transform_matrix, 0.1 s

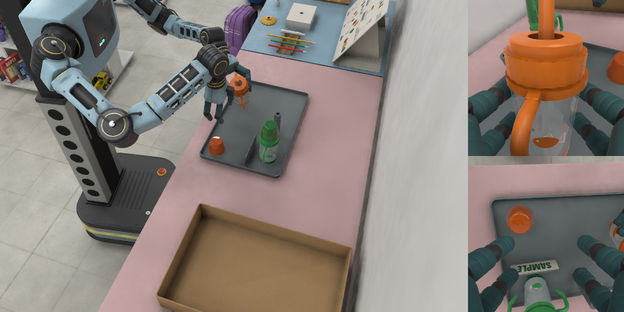R 513 -148 171, 2 18 -98, 21 96 18, 58, tips 19 -37 131, 19 37 131, -19 37 131, -19 -37 131. L 553 0 122, 55 -71 -45, -84 -48 -25, 51, tips 19 33 131, 19 -34 131, -19 -33 131, -19 32 131. Base. Camera 707 -1052 1060, -11 63 -77, 99 15 -1
right matrix: -0.977 0.213 0.019 0.513 0.213 0.960 0.183 -0.148 0.021 0.182 -0.983 0.171; gripper: 0.058; thumb: 0.019 -0.037 0.131; index: 0.019 0.037 0.131; middle: -0.019 0.037 0.131; ring: -0.019 -0.037 0.131
left matrix: 0.040 -0.837 0.545 0.553 -0.516 -0.485 -0.706 0.000 0.855 -0.253 -0.452 0.122; gripper: 0.051; thumb: 0.019 0.033 0.131; index: 0.019 -0.034 0.131; middle: -0.019 -0.033 0.131; ring: -0.019 0.032 0.131
base: 0.000 0.000 0.000

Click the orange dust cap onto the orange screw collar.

right matrix: -0.980 0.198 0.008 0.501 0.198 0.978 0.063 -0.169 0.005 0.064 -0.998 0.109; middle: -0.019 0.038 0.131; ring: -0.019 -0.038 0.131
left matrix: 0.040 -0.837 0.546 0.553 -0.516 -0.485 -0.706 0.001 0.856 -0.253 -0.452 0.122; gripper: 0.036; thumb: 0.019 0.003 0.122; index: 0.019 0.012 0.109; middle: -0.019 0.012 0.109; ring: -0.019 -0.012 0.110
